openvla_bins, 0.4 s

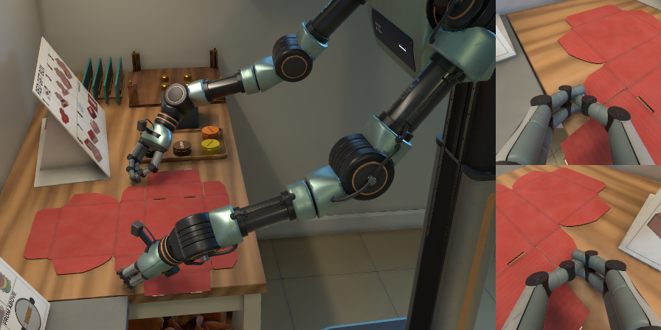R -290 29 1579, -46 87 -18, -79 -31 54, 0, tips 0 0 141, 12 -1 144, -12 -3 143. L -243 223 1242, -66 41 63, 47 -44 77, 0, tips 0 0 142, 12 1 144, -12 2 144. Base. Camera 834, 0 -87 -50

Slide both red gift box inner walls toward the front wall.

146 127 125 128 128 128 0 128 128 128 128 128 128 128 128 128 146 124 133 128 128 128 0 128 128 128 128 128 128 128 128 128 128 128 128
